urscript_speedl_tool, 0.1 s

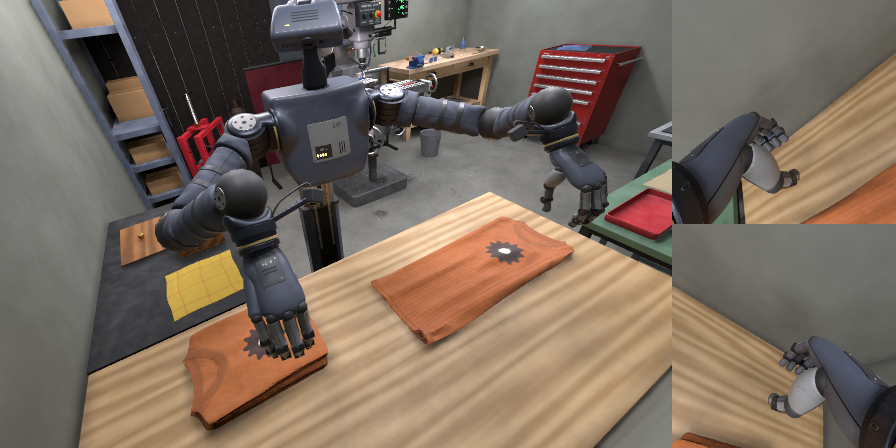R -100 403 283, 0 100 0, 41 0 -91, 45, tips 15 17 124, 21 77 126, 4 77 125, -13 77 122, -27 79 110. L 440 403 526, 0 100 0, -41 0 91, 45, tips 15 -17 124, 21 -77 125, 4 -77 126, -13 -77 122, -27 -79 109. Base. Camera 1576, -6 59 81, 100 10 0

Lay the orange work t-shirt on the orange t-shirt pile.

speedl(in_tool([0.000, 0.000, 0.000, 0.00, 0.00, 0.00]), a=5) # right
rq_move(135) # right
set_thumb([0.000, 0.000, 0.000]) # right
set_index([0.000, 0.000, 0.000]) # right
set_middle([0.000, 0.000, 0.000]) # right
set_ring([0.000, 0.000, 0.000]) # right
set_little([0.000, 0.000, 0.000]) # right
speedl(in_tool([0.000, 0.000, 0.000, 0.00, 0.00, 0.00]), a=5) # left
rq_move(135) # left
set_thumb([0.000, 0.000, 0.000]) # left
set_index([0.000, 0.000, 0.000]) # left
set_middle([0.000, 0.000, 0.000]) # left
set_ring([0.000, 0.000, 0.000]) # left
set_little([0.000, 0.000, 0.000]) # left
set_base([0.000, 0.000, 0.65])
